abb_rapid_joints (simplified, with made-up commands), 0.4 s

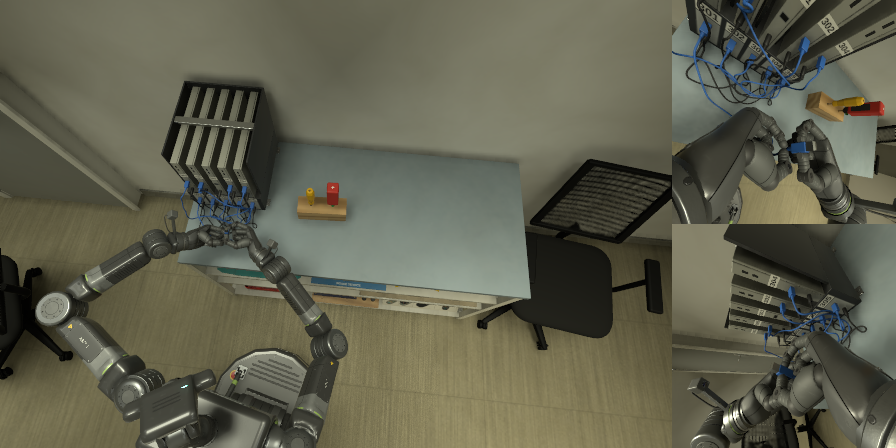R joints 64 1 -53 80 67 -31 96, 552 235 220, -21 96 17, 88 26 -41, 2, tips 18 33 107, 21 57 108, 6 43 65, -10 41 57, -21 41 52. L joints 110 72 -101 106 110 -40 97, 545 222 189, 15 -95 -27, -67 -30 68, 0, tips 16 -37 106, 20 -52 107, 7 -44 65, -10 -42 58, -22 -41 52. Torso joints 195. Base. Camera 295 -242 1354, 34 11 -93, 33 -95 1
T_ROB_R: MoveAbsJ [64.3,1.3,-53.1,80.3,67.1,-30.6,96.5], v10, fine, tool0;
T_ROB_R: g_MoveTo 2.1;
T_ROB_R: Set_thumb [18.0,33.3,106.5];
T_ROB_R: Set_index [20.9,57.4,108.0];
T_ROB_R: Set_middle [6.5,43.5,64.9];
T_ROB_R: Set_ring [-9.7,40.9,57.4];
T_ROB_R: Set_little [-21.5,40.7,52.0];
T_ROB_L: MoveAbsJ [110.3,71.8,-101.4,106.3,110.5,-39.6,97.1], v10, fine, tool0;
T_ROB_L: g_MoveTo 0.0;
T_ROB_L: Set_thumb [15.8,-37.1,105.9];
T_ROB_L: Set_index [19.8,-51.8,107.1];
T_ROB_L: Set_middle [6.7,-44.4,64.9];
T_ROB_L: Set_ring [-9.9,-41.8,57.6];
T_ROB_L: Set_little [-21.6,-41.1,52.1];
Set_torso [194.6];
Set_base [0.0,0.0,0.0];

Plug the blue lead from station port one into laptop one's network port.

T_ROB_R: g_MoveTo 0.0;
T_ROB_R: Set_thumb [18.7,45.0,100.0];
T_ROB_R: Set_index [20.8,46.0,101.5];
T_ROB_R: Set_middle [6.5,44.4,63.0];
T_ROB_R: Set_ring [-10.7,42.1,55.9];
T_ROB_R: Set_little [-21.6,42.1,50.4];
T_ROB_L: g_MoveTo 17.9;
T_ROB_L: Set_thumb [16.5,-23.9,106.9];
T_ROB_L: Set_index [16.8,-69.9,107.9];
T_ROB_L: Set_middle [5.7,-43.3,74.2];
T_ROB_L: Set_ring [-9.9,-40.6,64.7];
T_ROB_L: Set_little [-21.3,-39.4,59.3];
Set_base [0.2,0.0,0.0];
